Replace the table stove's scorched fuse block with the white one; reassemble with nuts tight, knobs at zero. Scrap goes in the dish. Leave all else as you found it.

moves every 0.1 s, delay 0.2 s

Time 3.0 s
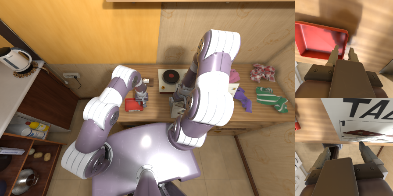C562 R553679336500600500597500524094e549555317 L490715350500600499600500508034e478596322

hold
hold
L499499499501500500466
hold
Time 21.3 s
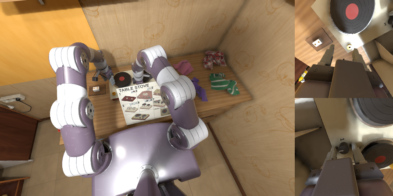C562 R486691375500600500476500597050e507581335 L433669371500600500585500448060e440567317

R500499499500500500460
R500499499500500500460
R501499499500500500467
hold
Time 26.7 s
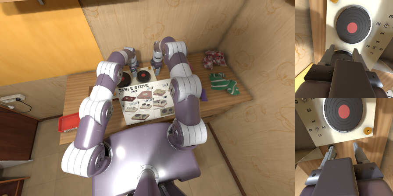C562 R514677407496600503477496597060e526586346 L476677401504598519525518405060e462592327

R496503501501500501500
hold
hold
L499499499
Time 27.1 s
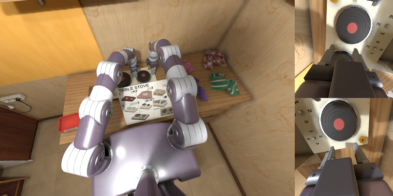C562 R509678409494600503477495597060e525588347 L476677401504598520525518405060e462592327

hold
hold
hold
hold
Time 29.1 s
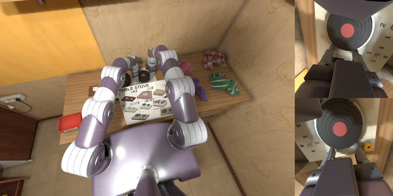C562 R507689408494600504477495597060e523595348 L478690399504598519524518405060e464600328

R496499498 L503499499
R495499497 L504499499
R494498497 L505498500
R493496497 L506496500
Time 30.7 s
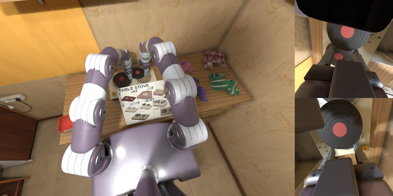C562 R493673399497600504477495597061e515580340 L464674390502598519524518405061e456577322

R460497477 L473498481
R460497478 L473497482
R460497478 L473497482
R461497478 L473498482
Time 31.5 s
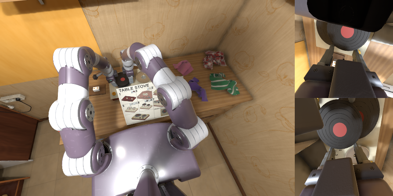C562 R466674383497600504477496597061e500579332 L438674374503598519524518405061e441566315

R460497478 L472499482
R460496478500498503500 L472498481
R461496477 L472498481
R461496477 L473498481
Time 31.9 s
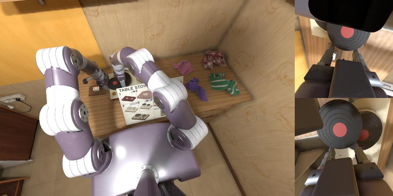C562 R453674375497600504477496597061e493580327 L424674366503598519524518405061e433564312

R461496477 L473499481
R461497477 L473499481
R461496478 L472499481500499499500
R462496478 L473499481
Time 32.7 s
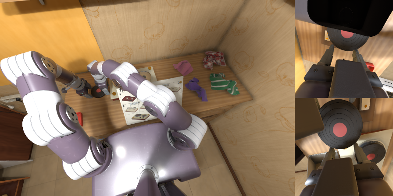C562 R426675359497600504477496597061e479590319 L399676350503598520524518405061e418563303

hold
hold
hold
hold
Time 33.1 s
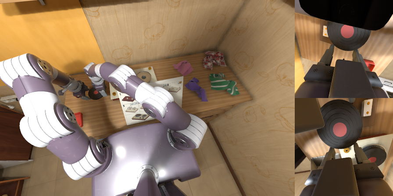C562 R425675358496600504477495597061e478590318 L397676349503598519524518405061e417564302

hold
L505498501
hold
R497498497 L506500501
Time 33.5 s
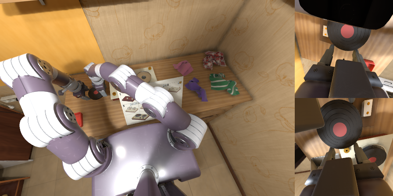C562 R425676358496600504477495597061e478590318 L397676349503598519524518405061e417564303

R496502496 L505504499
R495507494 L505509497
R494511493 L504513496
R493514492 L503517495
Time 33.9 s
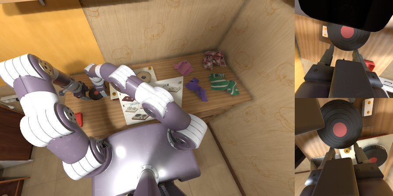C562 R425678357496600504477495597061e478591318 L397678349503598519524518405061e416565303

R493516491 L503518494
R492516490 L503519493
R492516489 L503519492
R492516489 L502519492
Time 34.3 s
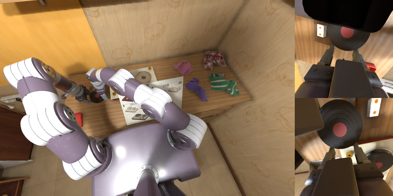C562 R424686355497600504477496597061e476596317 L396686346503598520524518405061e414570304

R492514491 L503517494
R493512492 L504515495
R494509494e496506499 L505512497e498508500
R494506496 L505509499e499509502
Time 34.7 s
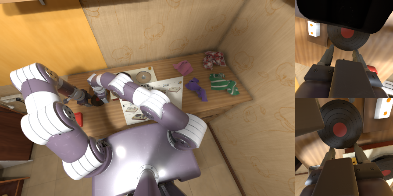C562 R423694352497600503477496597061e475602316 L395694343503598520524518405061e412576305

R494503497 L505505500e499507502
R494501497 L506503500e499506502
L506500501e499503502
hold
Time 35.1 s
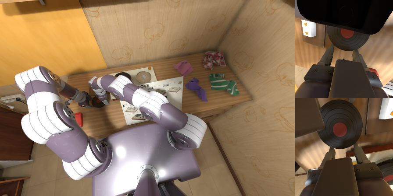C562 R423697352497600504477496597061e474604316 L395697343502598520524518405061e411579306

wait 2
R495497498 L506500501
hold
R495497497 L506500500
hold
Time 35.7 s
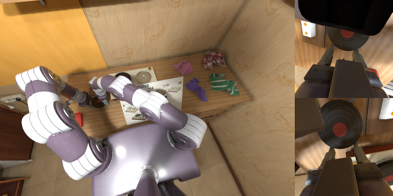C562 R422698352496600504477496597061e474604317 L395698343502598520524518405061e411579306

hold
hold
R497497498 L504499500
R499495499 L502497500
R502489499 L500491499
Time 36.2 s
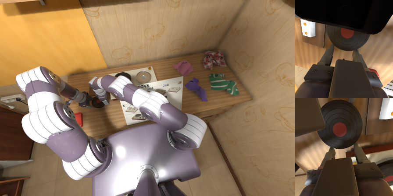C562 R422698352496600504477495597061e474604317 L395698343502598520524519405061e411579306

R505480500 L498483499
R509472505 L500474502
R514470511501500501500 L505470506499500500500
R523473521 L514472517498500501500
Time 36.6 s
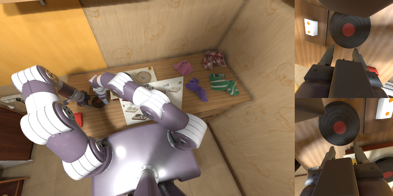C562 R424691353494600504476495597060e476596317 L394692344504598520525518405060e411575305

R531477530502500501516 L523477527497500501500
R536481537502500501500 L529481535497500502500
R539483539502500501500 L532483538497500502516
R539485540502500501500 L533485539497500502500
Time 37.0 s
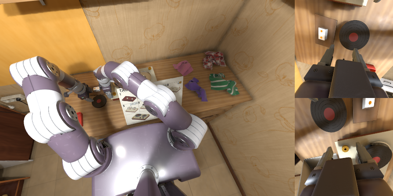C562 R435681364492599506476492597076e483586322 L402682354502599516524515404060e419569309

R539488540503500501500 L533488539497500502500
R540492540 L533492540497500502500
R540496540503500501500 L534495541497499502500
R539498541503500501500 L534498540497499502500
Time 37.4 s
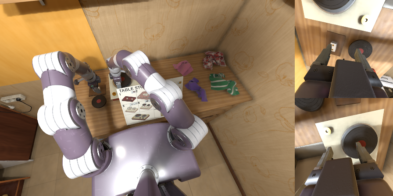C562 R451676381490599509476489596076e493582330 L415678370498599511524511403076e430572316

R537499539503500501500 L532499537498500502500
R530501531 L525501529499500501500
R522503521502500500500 L518503520499500501500
R512504510 L509504510
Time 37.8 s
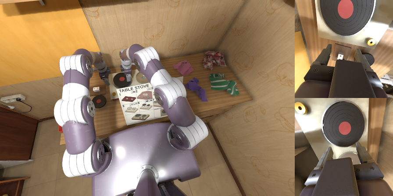C562 R466676397489599512476485596076e502585337 L427678385495600506524507403076e438583324

R504503503 L503503503
hold
hold
hold
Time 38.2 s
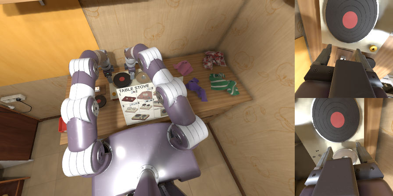C562 R469678400489598513476484596076e504587339 L430679389494600505524507403076e440587326

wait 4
R501499499
hold
hold
R501499499
hold
R501500499 L500500499
R501506499 L500506498
R501514499 L500514498
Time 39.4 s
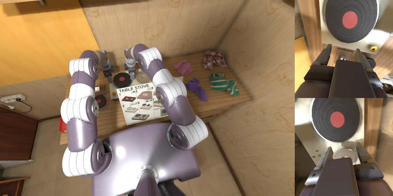C562 R469678400489598513476484596076e504587339 L429679389495600506524507403076e439587326

R501521499 L500522498
R499523499 L501525499
R497517498 L504519500
R495509497 L507511500
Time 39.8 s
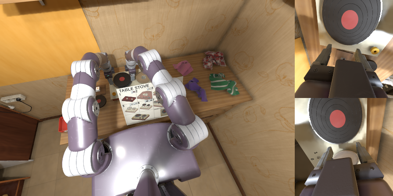C562 R469685400489599513476485596076e503593341 L429686388495600505524507403076e439593327

R495503497 L507503501
R496501498 L505500500
R497499499
R498499499500500501500
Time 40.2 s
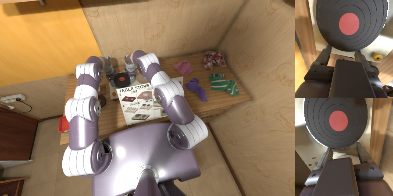C562 R467689400489599513476484596076e502595341 L431691389494600506524507403076e440596328

hold
hold
R497499499 L504499500
L505499500
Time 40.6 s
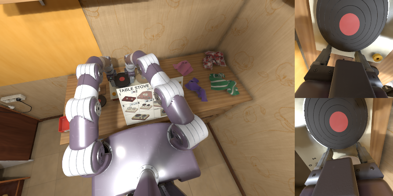C562 R467689400489599513476485596076e502595341 L431691389494600506525507403076e441596328

R496498498 L506498500
R494495498 L507495501
R494488498 L507488501
R493480498 L508480501
R493469497 L507470500
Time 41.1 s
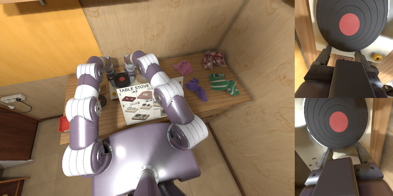C562 R467689399491599513476485596076e502595340 L431691389493600505525506403077e441595328

R491467495 L505468498
R486472492 L500472494
R480481488 L495481491
R475488485 L489489487
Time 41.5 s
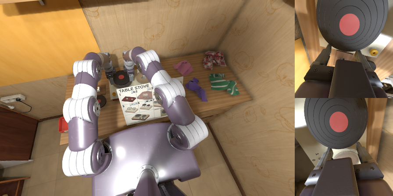C562 R466679399491599514476485596077e501587338 L430681388492600505524507403077e440586326

R472493482 L487494485
R472495480 L486497483
R471496480 L486497483
R471496480 L485497483
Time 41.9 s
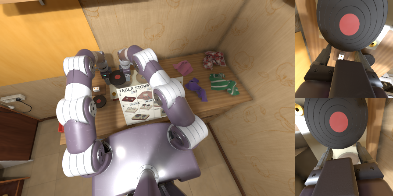C562 R459677393492599513476485596077e497585334 L423678382493600505524507403077e436580322

R471496481 L486497483
R471496481 L486497483
R471495481 L486497484
R471495480 L485497483
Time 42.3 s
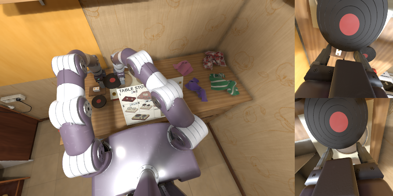C562 R451677386492599513477485596077e492585330 L415678375493600506524507403077e431576319

R471495480 L485498483
R471496480 L486497483
R472496481 L486497483
R471495481 L486497483
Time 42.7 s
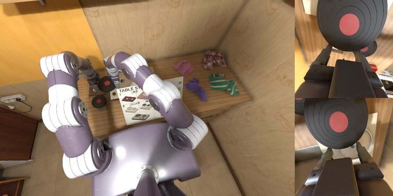C562 R442677379492599513477485596077e487586326 L406679368493600506524507403077e426574316

R471495480 L485498483
R471495480 L485498483
R471495480 L486498483
R472495480 L486498483
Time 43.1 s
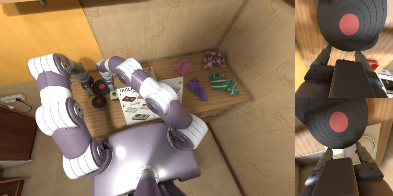C562 R433678371492599513477485596077e483588322 L397679361493600506524507403077e421572312

R472495480 L486498483
R471495480 L485497483
R472495479 L486498482
R477495477 L491498480
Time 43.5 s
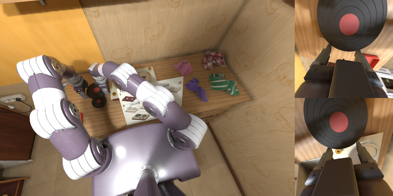C562 R424678364492599514477485596077e478591318 L389679354493600505524507403077e415571309

R482495474 L496498477
R491495469 L504498472
R498494467 L510499467
R507498465 L511498466
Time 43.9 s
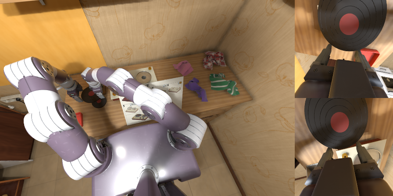C562 R417678355491599514476484596076e475589313 L383679346493600506523507403076e413568304

R510499465 L510499465
R510499465 L510500465
R510499466 L510500465
R511499466 L510499466
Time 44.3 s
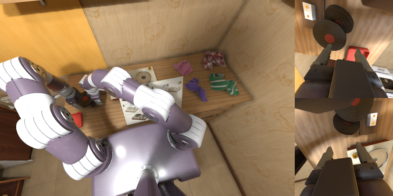C562 R419677341488598514477484596076e476580306 L387679332495600506524507403076e412562298

R511500467500500499500 L510499467
R509502472 L509502472
R507504478 L507504477
R505506485 L504506485
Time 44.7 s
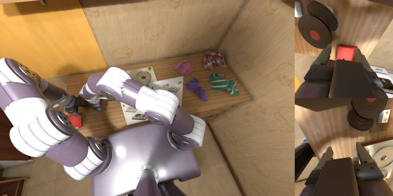C562 R422678328488598514477484596076e476574299 L391680318495600507524508403076e413559292

R504509491 L503509491
R502510495 L502510494
R502510495e494504501 L502510495e497504500
R502510495 L502510495
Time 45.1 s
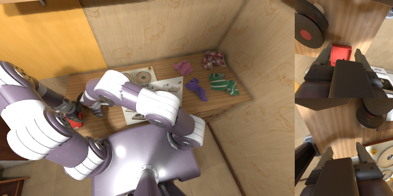C562 R424681322489598514477484596076e475575297 L392683313495600506524507403076e411561292

R502509495 L502510496
R503510495 L502510496
R502510495 L502509495
R502510495 L502509495
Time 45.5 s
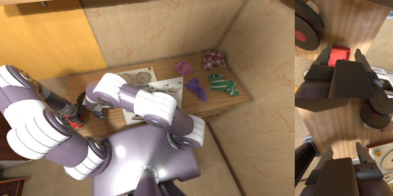C562 R424686321489598514477484596076e474578297 L393689311495600506524507403076e409565293

R502509496 L502509495
R502509496 L502509496
R502509496 L502509496
R502508497 L502508497
